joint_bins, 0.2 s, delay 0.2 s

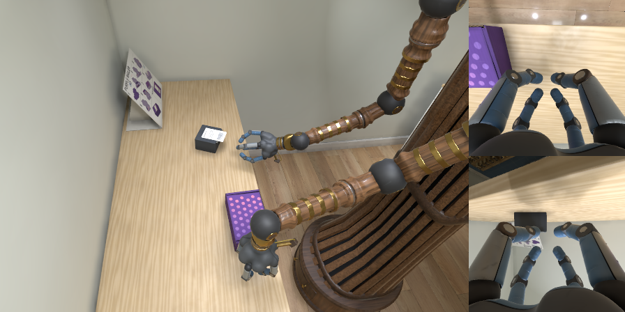R joints -28 -15 21 87 -63 -29 34, 637 -355 91, 83 -37 -43, 56 53 64, 45, tips 0 -32 179, 32 0 179, 0 32 179, -32 0 179. L joints -33 28 53 74 -22 -92 -60, 700 242 125, 0 -1 -100, -73 69 0, 30, tips 0 25 179, 25 0 179, 0 -25 179, -25 0 179. Torso joints 658. Base. Camera 875 624 1107, -14 -67 -73, -99 15 5

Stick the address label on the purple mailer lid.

128 128 126 129 127 125 128 58 128 128 128 128 128 128 128 128 128 128 128 128 130 128 128 127 129 128 126 39 128 128 128 128 128 128 128 128 128 128 128 128 128 128 103 128
